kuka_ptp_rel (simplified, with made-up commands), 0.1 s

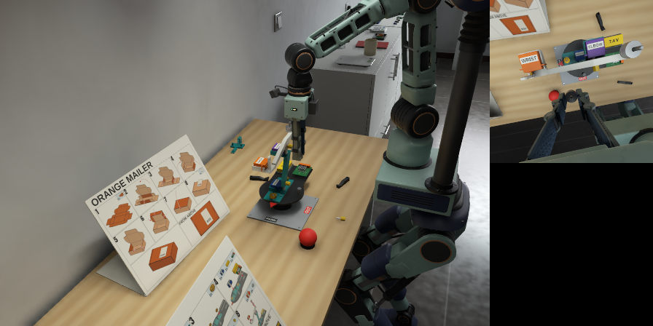R joints -38 2 1 115 0 63 36, 319 235 258, -1 0 -100, 5 -100 0, 25. Torso joints 288. Base. Camera -34 1289 865, 39 -77 -50, -90 -43 -4

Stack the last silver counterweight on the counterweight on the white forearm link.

PTP_REL {A1 1.78, A2 -0.87, A3 -1.57, A4 -1.93, A5 0.04, A6 2.93, A7 0.19}
GRIP(0.0)
